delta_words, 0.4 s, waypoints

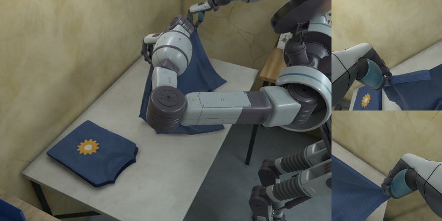R 152 915 1782, -15 99 6, -91 -16 38, 0, tips 19 49 154, 30 63 155, 6 63 154. L -71 845 1328, -15 99 8, 89 17 -43, 0, tips 20 -45 154, 29 -64 155, 6 -60 153. Base. Camera 1989, -1 66 75, 100 1 0

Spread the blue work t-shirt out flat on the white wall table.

R right 2 up 13 away 1 tipleft 1t506534485i498478490m500492496 L right 4 up 23 near 1 ccw 1 tipleft 1t505469487i499523490m501508495
